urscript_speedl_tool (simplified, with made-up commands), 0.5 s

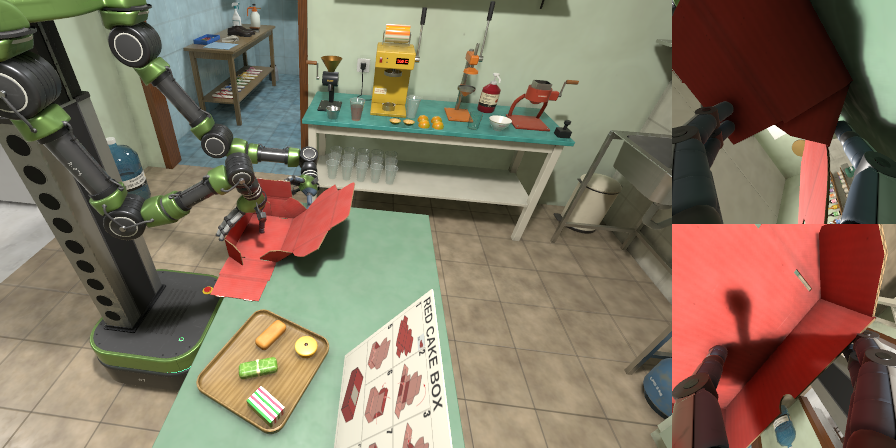R -270 712 865, -33 93 -12, -71 -34 -62, 126, tips 0 -74 145, 12 75 146, -12 74 147. L -117 676 1007, -34 -7 -94, 60 76 -27, 110, tips 0 65 145, 12 -63 146, -12 -63 146. Base. Camera 1534, 2 61 79, 100 -4 0

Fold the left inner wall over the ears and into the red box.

right: speedl(in_tool([0.000, 0.000, 0.000, 0.00, 0.00, 0.00]), a=5)
right: rq_move(0)
right: set_thumb([0.000, -0.002, -0.001])
right: set_index([0.000, -0.003, -0.001])
right: set_middle([0.000, 0.000, 0.000])
left: speedl(in_tool([0.036, -0.055, 0.020, -0.09, 0.04, 0.24]), a=5)
left: rq_move(36)
left: set_thumb([0.000, -0.002, 0.001])
left: set_index([0.000, 0.000, 0.000])
left: set_middle([0.000, 0.000, 0.000])
set_base([0.000, 0.000, 0.000])
